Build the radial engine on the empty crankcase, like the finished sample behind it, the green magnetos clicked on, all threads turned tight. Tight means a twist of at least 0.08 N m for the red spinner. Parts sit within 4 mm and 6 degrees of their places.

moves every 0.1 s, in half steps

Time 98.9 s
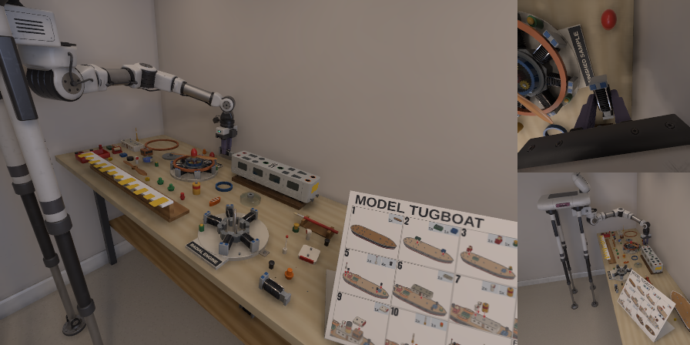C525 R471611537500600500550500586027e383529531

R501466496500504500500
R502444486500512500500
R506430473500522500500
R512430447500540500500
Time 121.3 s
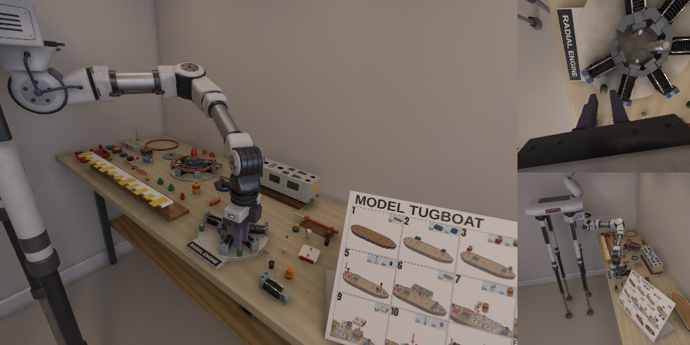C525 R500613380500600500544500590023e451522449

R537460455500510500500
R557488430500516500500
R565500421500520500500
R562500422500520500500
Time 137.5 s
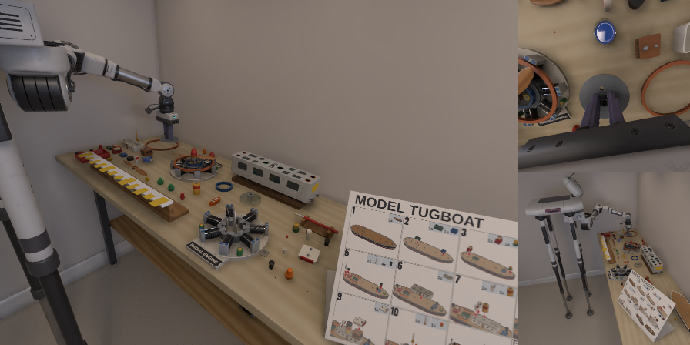C525 R398601547500600501421499561015e333514490

R526470395500556500500
R534486384498562500500
R536496380498564500500
R540500381498566500500
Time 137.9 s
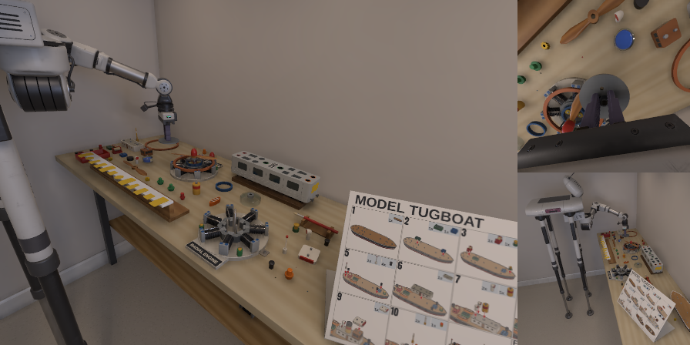C525 R404596527500600501449499586015e328507486

R542500381500566500500
R546500382500564500500
R550500384498564500500
R554500387498566500500
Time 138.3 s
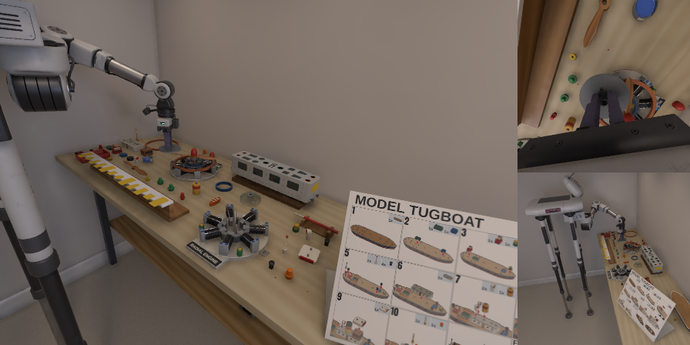C525 R415597499500600501500499600015e331505487

R555500389500566500500
R559500390500564500500
R563500392498564500500
R568500395498564500500
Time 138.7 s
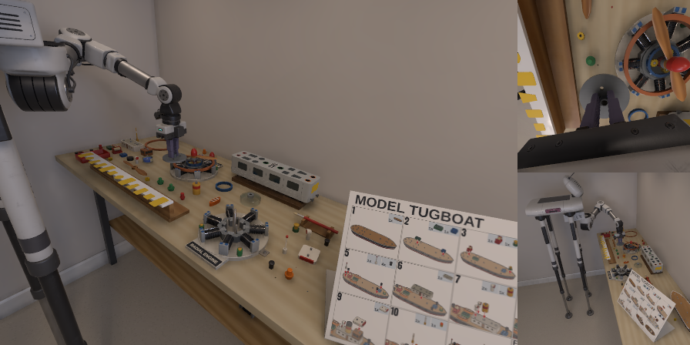C525 R426596478500600501542499591015e345505492

R572500398498564500500
R574500400500564500500
R575500402500564500500
R579500405498564498500
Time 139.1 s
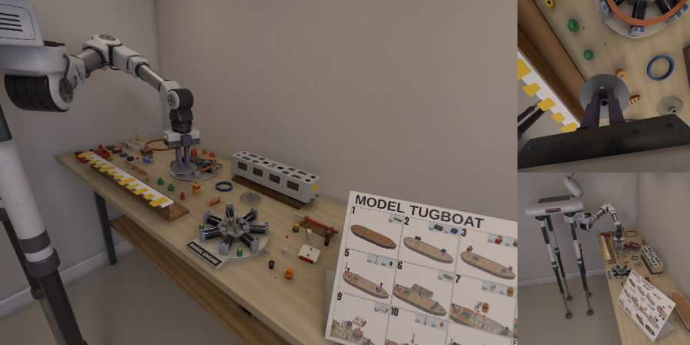C525 R442597456500600501579500561015e370507497

R583500407498564498500
R584498410500564500500
R586498410500564500500
R590500411498564500500
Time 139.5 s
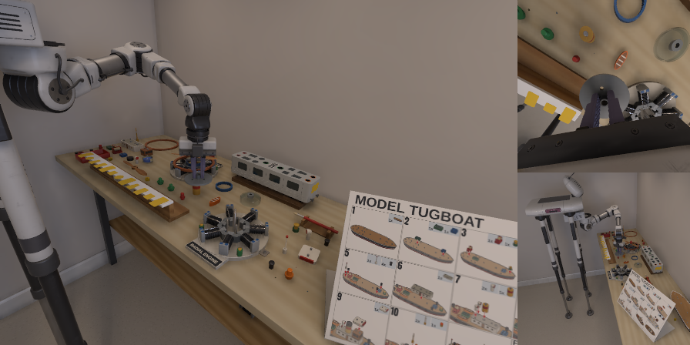C525 R462597434500600500599500512015e399511493

R590500413498564498500
R592500415500564498500
R591498419500564498500
R584498426500558500500
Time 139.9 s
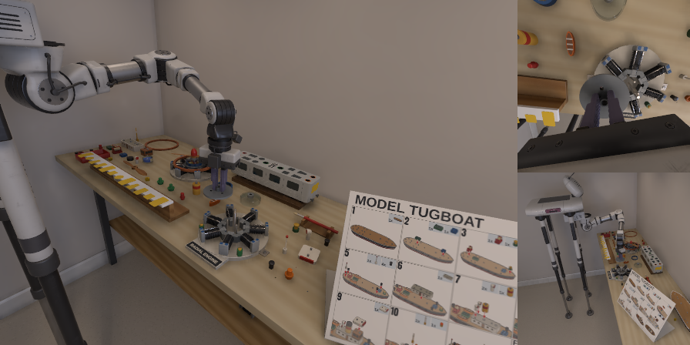C525 R480597418500600500596500471015e423516481

R572500438498550500500
R551508455498536498500
R530514474500522498500
R514516490
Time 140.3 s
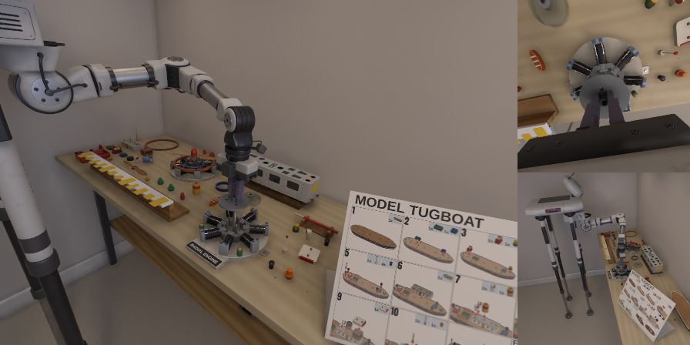C525 R493598406500600500580500441015e435519472

R505516497
hold
hold
R500500500
hold
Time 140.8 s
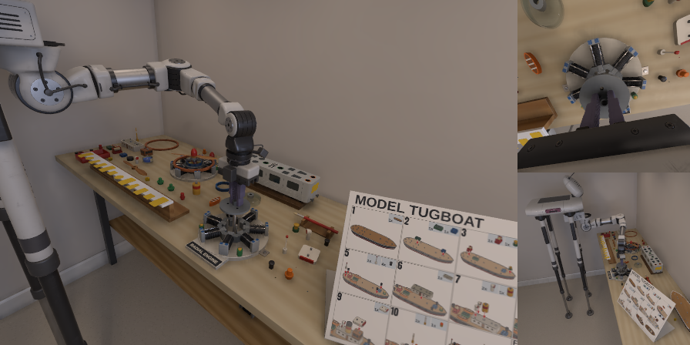C525 R494600405500600500580500440015e435520471

hold
R500500502
R500504502
R502508500
R502510500
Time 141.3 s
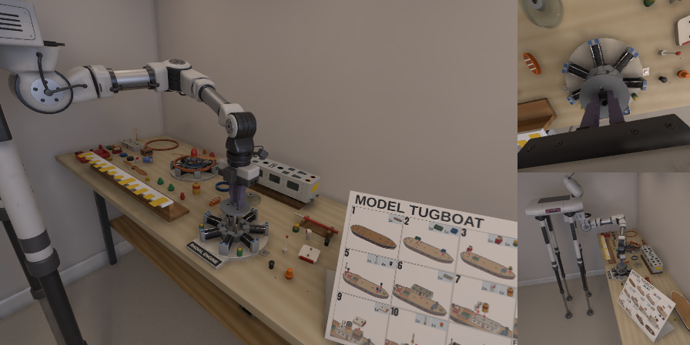C525 R494601405500600500580500440015e435521471

R500510500
R500512500
R500512500
R500512500
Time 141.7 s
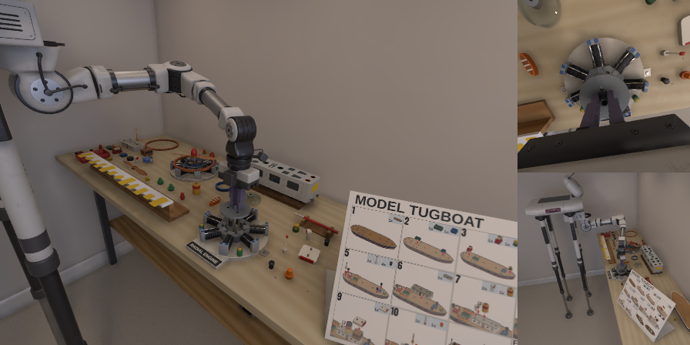C525 R494604405500600500580500440015e436522471

R500510500
R500510500
R500512500
R500512500
